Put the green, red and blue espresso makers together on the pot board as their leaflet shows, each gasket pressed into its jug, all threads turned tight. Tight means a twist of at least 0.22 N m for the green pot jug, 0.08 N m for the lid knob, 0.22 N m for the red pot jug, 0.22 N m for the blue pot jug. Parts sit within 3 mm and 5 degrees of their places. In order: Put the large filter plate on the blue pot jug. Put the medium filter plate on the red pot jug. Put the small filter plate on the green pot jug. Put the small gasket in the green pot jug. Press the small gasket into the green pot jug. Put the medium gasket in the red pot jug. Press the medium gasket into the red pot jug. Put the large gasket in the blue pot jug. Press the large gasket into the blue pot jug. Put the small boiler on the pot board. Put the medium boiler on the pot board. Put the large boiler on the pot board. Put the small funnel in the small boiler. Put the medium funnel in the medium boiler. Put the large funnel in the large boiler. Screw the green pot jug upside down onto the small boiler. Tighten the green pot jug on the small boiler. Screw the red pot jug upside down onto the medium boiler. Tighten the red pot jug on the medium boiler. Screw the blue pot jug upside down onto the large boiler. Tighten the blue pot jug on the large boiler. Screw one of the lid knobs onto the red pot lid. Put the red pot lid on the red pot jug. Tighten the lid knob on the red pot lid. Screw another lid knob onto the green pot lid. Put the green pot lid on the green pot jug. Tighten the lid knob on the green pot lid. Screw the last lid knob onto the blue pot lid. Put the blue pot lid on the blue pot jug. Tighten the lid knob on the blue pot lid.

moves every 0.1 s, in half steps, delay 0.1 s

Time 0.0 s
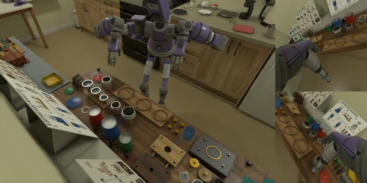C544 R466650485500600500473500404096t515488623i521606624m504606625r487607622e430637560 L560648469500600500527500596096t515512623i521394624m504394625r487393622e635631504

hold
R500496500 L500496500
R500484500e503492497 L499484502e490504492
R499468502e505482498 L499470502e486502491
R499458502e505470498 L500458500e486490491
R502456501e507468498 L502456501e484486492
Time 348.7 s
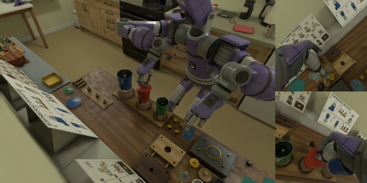C544 R511654429500600494419496441015t517530624i523557625m506562625r489543555e480605503 L557631346500600500581500559093t515507625i524399625m506399625r490460566e648608363

hold
R502500501500496500500
R501500503500482500500
R501500504500470500500
R501500504500478500500
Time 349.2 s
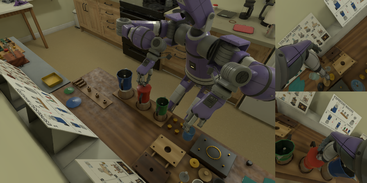C544 R511654429500600494423496437014t516530624i523557625m506563625r489543555e480605505 L557631346500600501581500559093t515507625i524399625m506399625r490460566e648608363

hold
R500504500t498511497i500498499m499491497
R500508500
hold
Rm500489496
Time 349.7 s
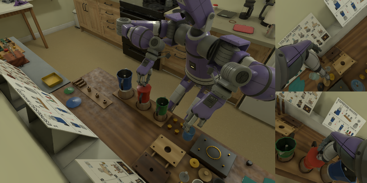C544 R511655430500600493429496430014t515531624i524556625m505563626r489543555e479606508 L557631346500600500581500559093t515507625i524399625m506399625r490460566e648608363

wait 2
R500500500m500491497
R500498500503502499500
R500498500501512498500t498511497m500490496
R501498498500520500500e503488473
R503500499500514500500
hold
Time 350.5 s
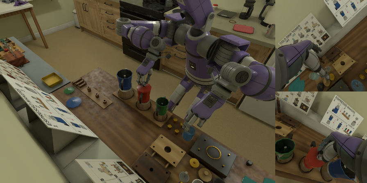C544 R511654429500600494424496436014t514530624i524556624m506563626r489543555e480605505 L557631346500600500581500559093t515507625i524399625m506399625r490460566e648608363

R500502500
R500506500
hold
hold
hold
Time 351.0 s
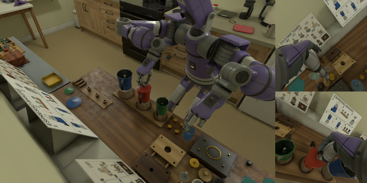C544 R511654429500600494422496437014t514530624i524556624m506563626r489543555e480605504 L557631346500600500581500559093t515507625i524399625m506399625r490460566e648607363

R500500500500500500500t501511497i499500500
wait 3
Rt501507498m500494498
Rt500501500m500499500
Rt500499500i500501500m500501500
Rt500498500i500502500m500501500
Rt500498500i500503500m500502500
Rt500497500i500503500m500502500
Rt501493500i500512500m500507499r500499503
Rt501495500i500515501m500507499r500499505
Rm500505499r501499505
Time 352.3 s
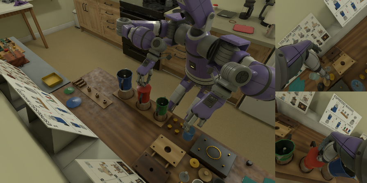C544 R511655429500600494422496437024t514526624i523561624m506568626r489543556e480605504 L557631346500600500581500559093t515507624i524399625m506399625r490460566e648608363

Ri500504501m500501500r501499505
Rr500499505
Rm500499500r500499505
Rt501500500
hold
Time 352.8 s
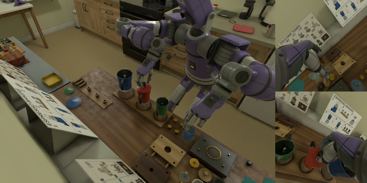C544 R511655429500600494422496437034t514523624i523572626m506572625r490541564e480605504 L557631346500600500581500559093t515507625i524399625m506399625r490460566e648607363

R501496503
R501486503
R500478500
R498470499
R500466500
